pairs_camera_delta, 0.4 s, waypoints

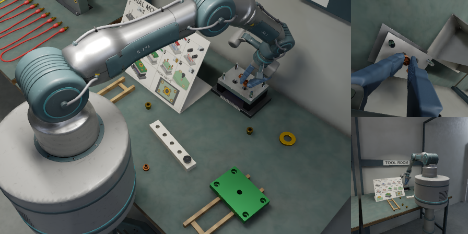R 256 -135 1430, -29 45 84, -81 -58 3, 14. Base. Camera 1156, 0 -62 -79

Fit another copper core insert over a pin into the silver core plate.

position x=+0 y=+6 z=+7 rotation rx=+0.6 ry=+0.8 rz=-0.7 grip=-14 | base forward=+0 left=+0 turn_left=+0.0
